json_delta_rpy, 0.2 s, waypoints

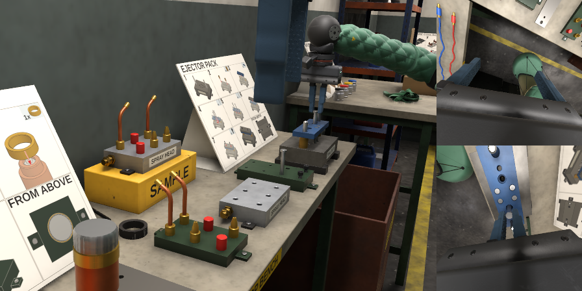R 528 -459 149, 0 0 -100, 98 -17 0, 14. L 515 452 351, 0 0 -100, 0 -100 0, 110. Camera 465 835 403, 25 -93 -28, -96 -27 4

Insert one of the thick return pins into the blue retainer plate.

{"right": {"position": {"x": -0.3, "y": -0.3, "z": -23.4}, "rotation": {"roll": 0.0, "pitch": -0.2, "yaw": 0.0}, "grip": 0.00}, "left": {"rotation": {"roll": -0.1, "pitch": 0.0, "yaw": 0.0}}}
